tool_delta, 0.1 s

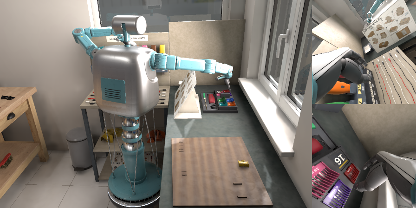R 537 793 1882, 31 95 1, 9 -3 100, 35, tips 16 11 124, 15 78 126, 7 45 62. L -211 525 1989, 0 100 0, -99 0 -16, 30, tips 15 -24 125, 21 -69 125, 4 -69 125. Base. Camera 878, -2 44 90, 100 5 0

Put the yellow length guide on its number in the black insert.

R500503460502500506501t499500500i500505500m500498507 L500500500500500500501t500501500i500501500m500500500 B500500500
